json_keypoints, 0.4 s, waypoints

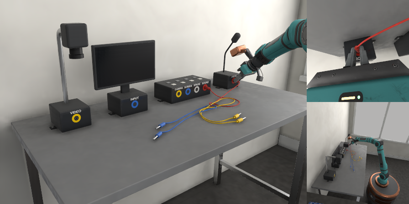R 836 -530 854, 69 0 -72, -1 100 0, 12. Camera -95 720 1235, 77 -56 -32, -59 -81 -1
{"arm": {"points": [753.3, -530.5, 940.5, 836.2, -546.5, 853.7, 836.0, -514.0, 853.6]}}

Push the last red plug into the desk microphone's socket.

{"arm": {"points": [750.3, -530.9, 940.8, 833.3, -556.3, 854.0, 833.0, -504.8, 853.9]}}
